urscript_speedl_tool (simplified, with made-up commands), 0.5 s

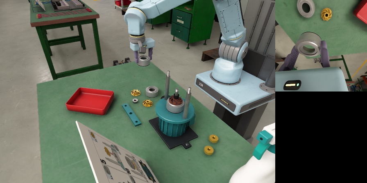R -7 376 771, 1 100 0, -90 1 -43, 58. Camera 1364, -1 58 81, 100 2 0

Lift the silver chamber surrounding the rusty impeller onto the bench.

speedl(in_tool([-0.047, -0.004, 0.217, 0.00, 0.00, 0.00]), a=5)
rq_move(85)
